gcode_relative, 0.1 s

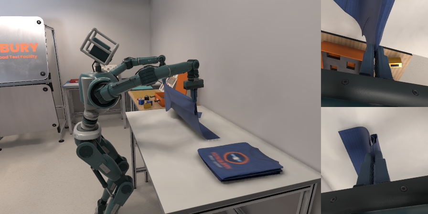R 569 -322 273, 9 1 -100, -100 1 -9, 5. L 574 305 275, 10 1 -99, -99 0 -10, 5. Base. Camera 42 -1416 581, 27 92 -28, 96 -28 -1

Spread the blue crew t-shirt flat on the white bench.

T1 G91 G1 X0.3 Y0.5 Z0.9 A0.0 B0.0 C0.0 S6.7
T2 G91 G1 X0.0 Y0.0 Z0.0 A0.0 B0.0 C0.0 S6.4
